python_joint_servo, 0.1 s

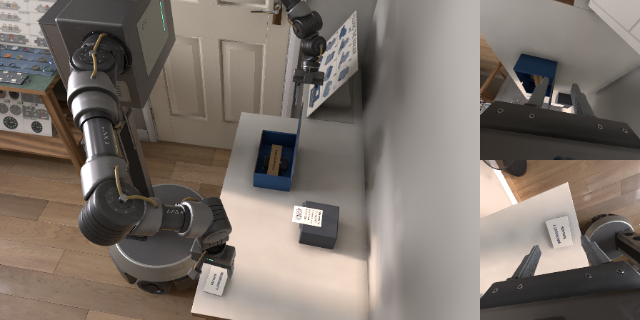R joints 76 68 -113 102 -56 -12 38, 392 -489 86, 0 0 -100, -99 12 0, 78. L joints 87 31 -125 74 -26 30 54, 597 190 145, -2 -58 -82, 100 -2 0, 44. Torso joints 869. Base. Camera 542 -981 1156, -10 64 -76, 99 16 0
right.servo_j([1.334, 1.183, -1.966, 1.773, -0.979, -0.204, 0.666])
right.gripper.move(0.078)
left.servo_j([1.512, 0.538, -2.183, 1.293, -0.450, 0.525, 0.944])
left.gripper.move(0.044)
torso.move(0.869)
base.move(0.000, 0.000, 0.000)

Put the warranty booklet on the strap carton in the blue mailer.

right.servo_j([1.296, 1.160, -1.970, 1.735, -0.939, -0.208, 0.651])
left.servo_j([1.511, 0.537, -2.183, 1.289, -0.450, 0.528, 0.943])
